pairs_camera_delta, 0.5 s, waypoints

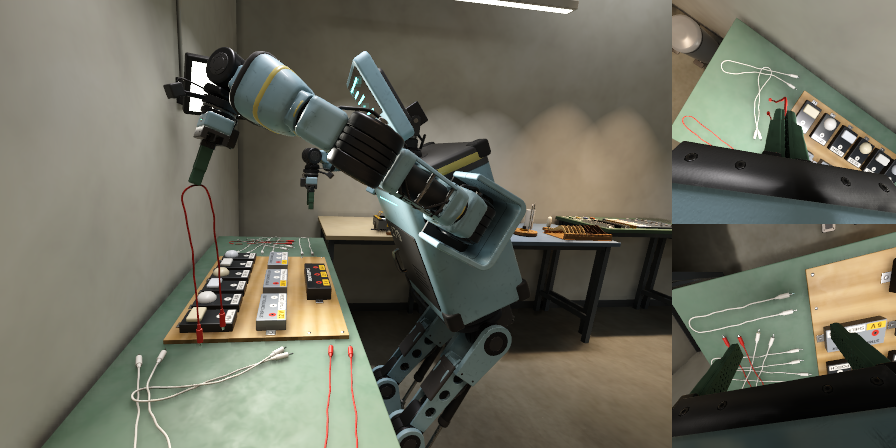R -114 -87 1444, -5 98 21, 14 21 -97, 110. L -267 -88 629, -34 94 4, -48 -21 85, 2. Base. Camera 443, 5 -98 -21

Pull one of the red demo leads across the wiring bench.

R: position x=+0 y=+0 z=+0 | L: position x=-20 y=+34 z=+26 rotation rx=+0.0 ry=+0.0 rz=+0.1 grip=-2 | base forward=+0 left=+0 turn_left=+0.0
